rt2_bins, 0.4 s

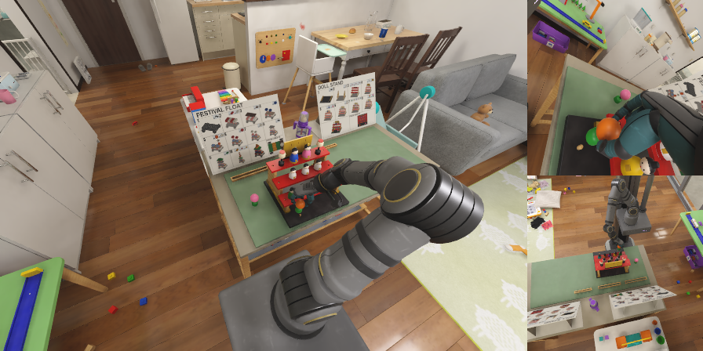R 327 -173 113, 1 0 -100, 62 78 0, 20, tips 13 17 105, 13 61 105, 5 38 54. Base. Camera 10 124 728, 61 -28 -74, -42 -91 0

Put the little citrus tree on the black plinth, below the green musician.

0 127 124 113 128 128 129 239 128 128 128 128 128 128 128 128 128 128 128 128
